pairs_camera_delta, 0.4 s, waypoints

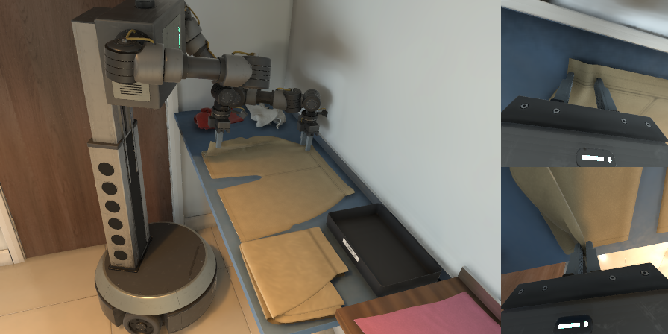R -126 -92 1630, -13 84 53, 31 54 -78, 8. L 236 -95 1794, -5 83 56, 32 54 -78, 39. Base. Camera 924, 5 -83 -56

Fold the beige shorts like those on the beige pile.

R: position x=+0 y=+0 z=+0 grip=-3 | L: position x=+1 y=+5 z=-1 rotation rx=-0.3 ry=-0.2 rz=+0.2 grip=-10 | base forward=+0 left=+0 turn_left=+0.0
